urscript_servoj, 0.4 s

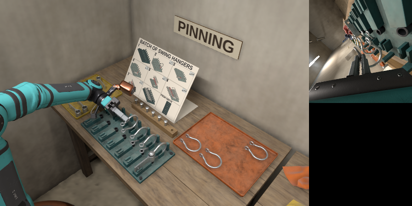R joints -34 3 120 -68 95 60, 591 112 112, 30 -92 -26, 31 35 -88, 8. Base. Camera 258 -609 900, 42 62 -66, 83 -56 0
servoj([-0.5998, 0.0464, 2.0958, -1.1941, 1.6546, 1.0444])
rq_move(237)
set_base([0.000, 0.000, 0.0000])

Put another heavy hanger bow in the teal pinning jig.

servoj([-0.5970, 0.0490, 2.1076, -1.1937, 1.6336, 1.0578])
rq_move(255)
set_base([0.000, 0.000, -0.0001])
